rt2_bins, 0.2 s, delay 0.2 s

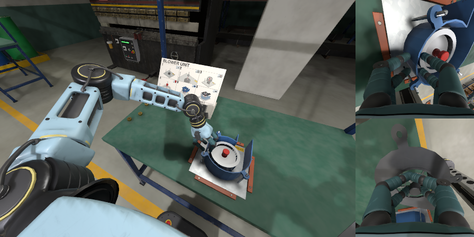R 308 -469 178, 0 -1 -100, -96 29 0, 0, tips 19 -10 127, 19 -2 121, -19 18 131, -19 -17 131. L 439 45 80, 1 -43 -90, 2 -90 43, 19, tips 18 19 132, 19 -16 131, -19 -17 131, -19 16 131. Base. Head 27 46. Camera 125 35 550, 62 32 -72, 45 -89 0

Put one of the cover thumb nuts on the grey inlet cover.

0 134 149 128 126 128 171 255 128 128 128 128 128 128 128 128 128 128 128 128 130 133 152 131 125 131 164 128 133 128 128 122 128 128 122 128 128 134 128 128 128 128 128 128
